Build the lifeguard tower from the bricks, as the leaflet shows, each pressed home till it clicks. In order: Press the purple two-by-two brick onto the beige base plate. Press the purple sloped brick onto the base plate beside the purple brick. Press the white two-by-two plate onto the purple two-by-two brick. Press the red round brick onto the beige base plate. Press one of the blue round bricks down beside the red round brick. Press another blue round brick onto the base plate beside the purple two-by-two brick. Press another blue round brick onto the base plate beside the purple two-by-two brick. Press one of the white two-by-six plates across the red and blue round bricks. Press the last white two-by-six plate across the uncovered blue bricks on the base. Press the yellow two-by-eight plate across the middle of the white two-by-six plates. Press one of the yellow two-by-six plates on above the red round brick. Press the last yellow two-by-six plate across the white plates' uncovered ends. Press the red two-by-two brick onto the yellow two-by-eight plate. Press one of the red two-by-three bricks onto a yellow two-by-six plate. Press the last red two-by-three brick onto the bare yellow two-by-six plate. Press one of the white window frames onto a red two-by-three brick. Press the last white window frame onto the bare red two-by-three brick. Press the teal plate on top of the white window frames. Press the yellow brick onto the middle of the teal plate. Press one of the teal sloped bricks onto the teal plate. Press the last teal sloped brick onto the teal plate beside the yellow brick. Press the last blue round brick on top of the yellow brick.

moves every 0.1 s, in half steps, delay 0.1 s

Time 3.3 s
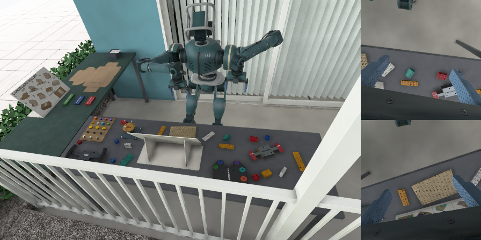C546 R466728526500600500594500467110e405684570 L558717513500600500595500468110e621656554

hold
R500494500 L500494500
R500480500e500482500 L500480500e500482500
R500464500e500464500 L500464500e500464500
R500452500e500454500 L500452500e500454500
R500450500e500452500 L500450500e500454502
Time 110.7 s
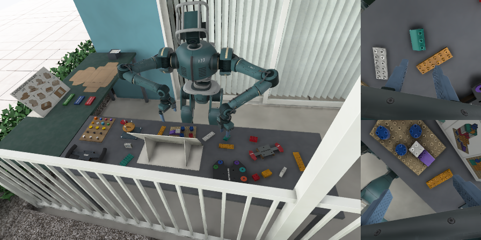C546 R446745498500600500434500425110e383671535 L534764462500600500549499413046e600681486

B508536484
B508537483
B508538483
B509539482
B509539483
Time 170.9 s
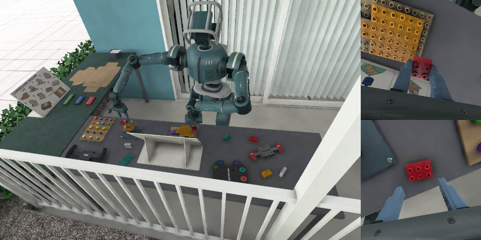C546 R347774535500600500411500545063e385685590 L484765481500600500600500492030e552694452

L483522519500504500500
L496514506
L498506502
hold
hold
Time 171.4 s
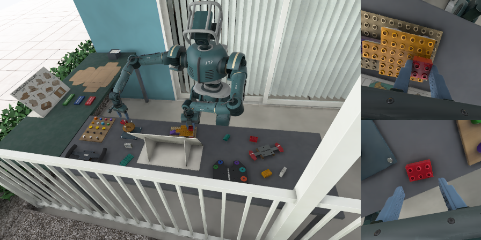C546 R347774535500600500411500545063e385685590 L479770487500600500599500488030e544697454

L500504498
L500508498498500502500
L502510500
L502508500
L500508500
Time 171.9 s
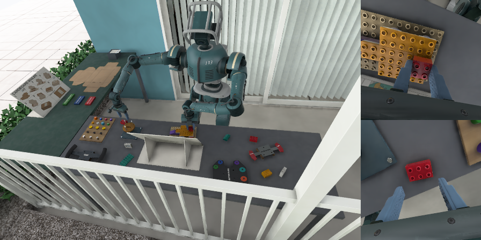C546 R347774535500600500411500545063e385685590 L479771487499600499599500488030e545698454

L500508500
L500510500
L500516500
L502522500e496504502
L502528500
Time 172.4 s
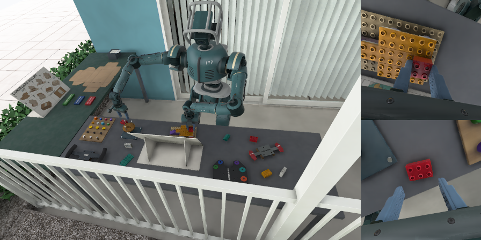C546 R347774535500600500411500545063e385685590 L479772486499600499599501488030e545698454

L502534500
L502538502
L504538500
L504532500
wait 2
L502518500
L500504500
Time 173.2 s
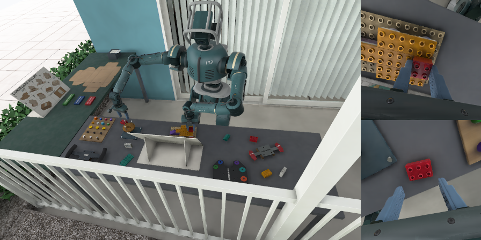C546 R347774536500600500411500545063e385685590 L479773487499600499599501488030e544698454

L500502500
L500502500500500500510
L500502500500500500509
hold
hold
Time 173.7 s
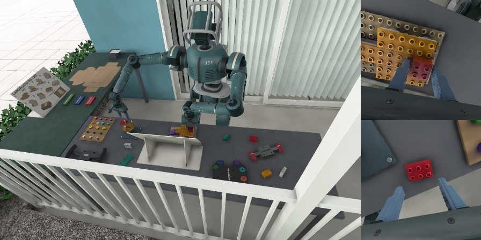C546 R347774535500600500411500545063e385685591 L479773487499600499599501488039e544699454

L500496500
L500486500
L500474498
L504466498
L512462498502502498500
